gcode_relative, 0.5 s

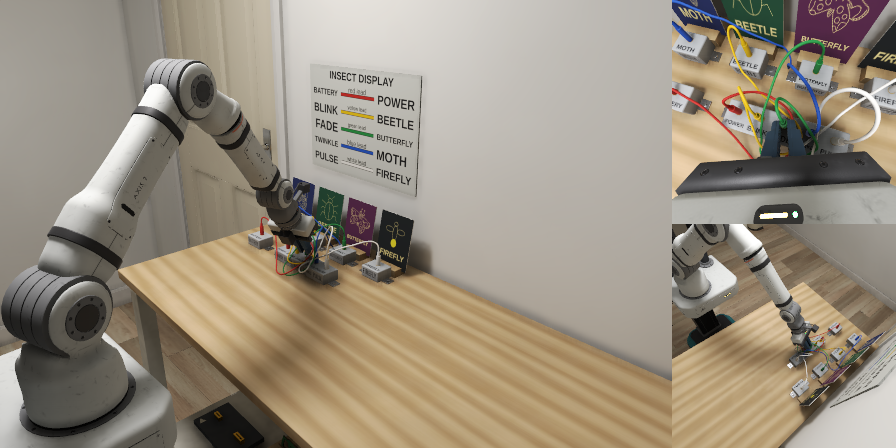R 708 198 882, 52 16 -84, 30 -95 1, 9. Base. Camera -136 -766 1465, 65 66 -37, 71 -71 -1

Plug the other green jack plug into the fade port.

G91 G1 X0.2 Y-0.4 Z-11.2 A0.0 B-0.2 C0.0 S0.2
